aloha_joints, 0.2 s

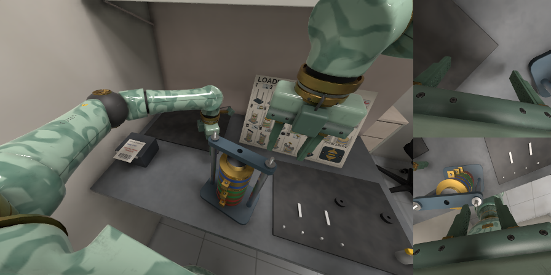R joints 118 20 -89 108 -105 112 55, 373 -37 307, 1 0 -100, -6 -100 0, 46. L joints 82 32 -88 80 109 -101 23, 542 193 63, 0 2 -100, -83 -55 -1, 110. Torso joints 360. Base. Camera 133 32 538, 64 27 -72, 39 -92 0
[1.431, 0.557, -1.532, 1.390, 1.909, -1.755, 0.399, 1.00, 2.061, 0.356, -1.548, 1.889, -1.825, 1.961, 0.961, 0.41, 0.360, 0.000, 0.000, 0.000]

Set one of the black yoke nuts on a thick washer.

[1.431, 0.557, -1.532, 1.391, 1.909, -1.755, 0.400, 1.00, 2.047, 0.470, -1.607, 1.925, -1.847, 1.938, 0.813, 0.42, 0.359, 0.000, 0.000, 0.000]
